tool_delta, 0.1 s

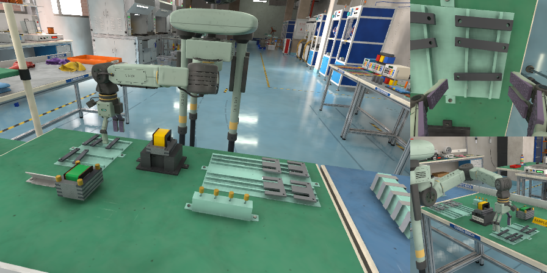R -343 421 876, 0 100 0, 11 0 99, 104. Base. Camera 466, 2 42 91, 100 -6 0

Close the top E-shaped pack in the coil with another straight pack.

R500500504500500500499 B500500500
